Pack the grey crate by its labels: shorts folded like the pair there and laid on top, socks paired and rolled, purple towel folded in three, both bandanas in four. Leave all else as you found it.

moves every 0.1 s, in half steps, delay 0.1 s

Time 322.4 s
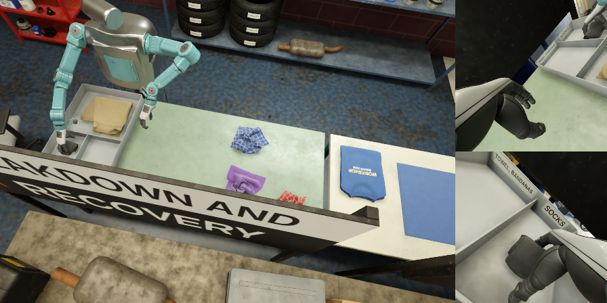C562 R263889458502600509481509402096t515491624i521605624m504608625e255834549 L396841474500600500538500592043t515482624i521424625m504424626e460759531

R499452498i500498501
R500442500
R500438500
R500438500
R500442500
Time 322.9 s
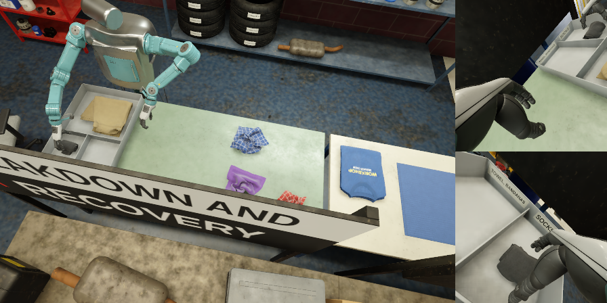C562 R263875458501600508481508402096t515491624i521603625m504603625e251831549 L396841474500600500538500592043t515482624i521424625m504424626e460759531

R500452500
R499462498
R500480500
R500492500
hold
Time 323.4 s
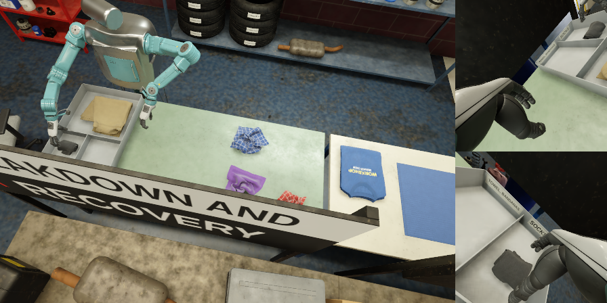C562 R263865458501600508481508402096t515491624i521603625m504603625e250827548 L396841474500600500538500592043t515482624i521424625m504424626e460759531

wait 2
B500501500
B500505500
B499511500
B499516500
B499521500
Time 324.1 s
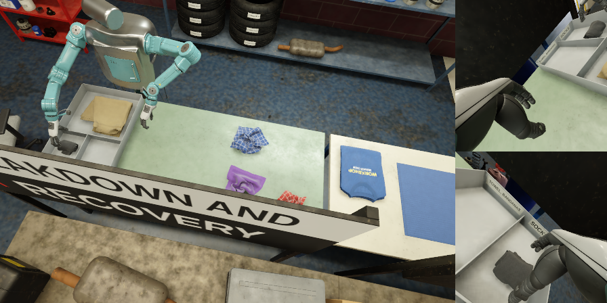C562 R265865458501600508481509402096t515491624i521603625m504603625e252827547 L398841473500600500538500592043t515482624i521424625m504424626e462759531

B498527500
B498532500
B498536500
B497540500
B497545500
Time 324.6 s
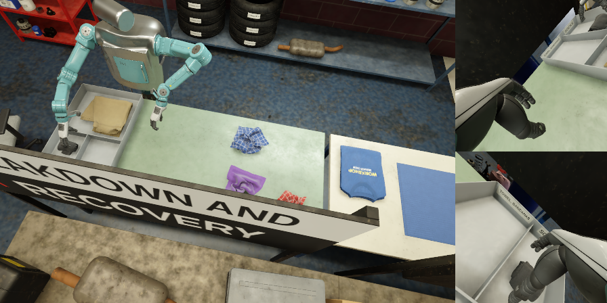C562 R280865456501600508481508402096t515491624i521603625m504603625e267827545 L414841471500600500538500592043t515482624i521424625m504424626e478759529

B497549500
B497553500
B497557499
B496560499
B496563500
